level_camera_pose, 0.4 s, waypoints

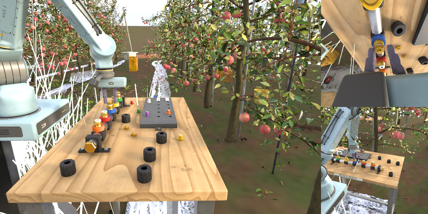R -209 210 760, 0 100 0, 100 0 5, 27. Camera 1155, 0 30 95, 100 0 0
R448553440500600500600500505027

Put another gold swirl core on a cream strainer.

R451548436500600500600500506030
